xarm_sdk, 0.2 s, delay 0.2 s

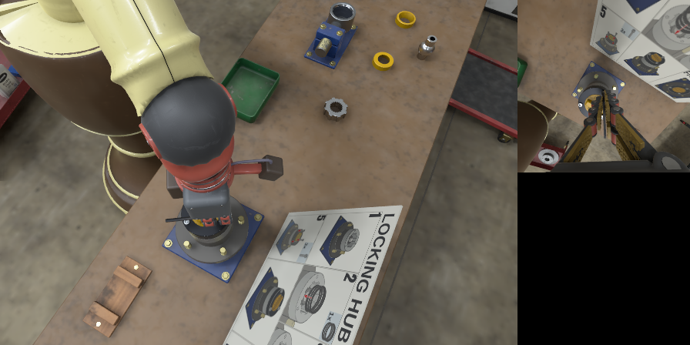R 514 -354 185, 0 -1 -100, 46 -89 1, 4. Camera 629 -487 726, -13 38 -91, 94 35 1
arm.set_servo_cartesian([514.1, -353.6, 184.8, 179.5, 0.5, 27.2])
arm.set_gripper_position(26)

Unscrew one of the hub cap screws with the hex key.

arm.set_servo_cartesian([518.9, -356.2, 184.0, 180.0, 0.7, 82.6])
arm.set_gripper_position(0)
